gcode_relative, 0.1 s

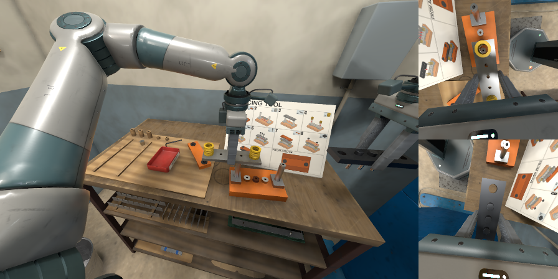R 590 -280 197, 0 0 -100, 97 25 0, 56. L 506 99 159, 1 0 -100, -97 -26 0, 56. Base. Head 22 33. Camera 140 34 462, 77 31 -56, 37 -93 0

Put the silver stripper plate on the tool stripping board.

T1 G91 G1 X0.0 Y0.0 Z0.0 A0.0 B0.0 C0.0 S45.6
T2 G91 G1 X-7.6 Y19.6 Z-0.1 A0.0 B0.0 C0.0 S45.9
